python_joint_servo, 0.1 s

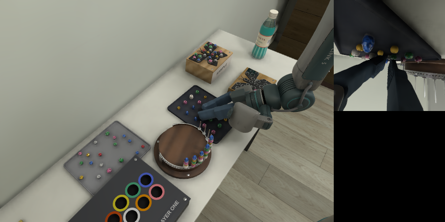R joints 56 58 121 109 59 -169, 472 -286 22, 83 22 -50, -17 97 15, 10. Torso joints 103. Base. Camera 410 145 565, 25 -58 -78, -92 -39 0
arm.servo_j([0.970, 1.004, 2.114, 1.898, 1.036, -2.947])
arm.gripper.move(0.010)
torso.move(0.103)
base.move(0.000, 0.000, 0.000)

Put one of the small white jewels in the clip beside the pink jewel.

arm.servo_j([0.969, 1.006, 2.114, 1.898, 1.038, -2.949])
arm.gripper.move(0.013)
